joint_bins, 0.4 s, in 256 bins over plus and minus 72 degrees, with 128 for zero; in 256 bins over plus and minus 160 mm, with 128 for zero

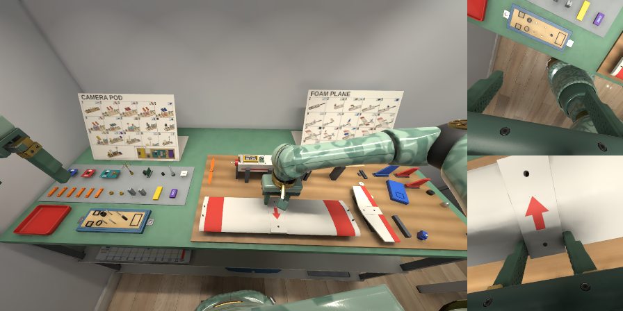R joints 91 46 -109 119 100 -86 -69, 388 -188 65, -2 0 -100, 17 99 0, 50. L joints 138 74 -109 122 154 -126 93, 365 342 330, 0 0 -100, 0 -100 0, 110. Torso joints 328. Base. Head -8 46. Camera 149 -11 565, 69 -10 -72, -14 -99 0

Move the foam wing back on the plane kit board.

128 128 128 128 129 127 129 140 128 128 128 128 128 128 128 255 128 128 128 128 128 128
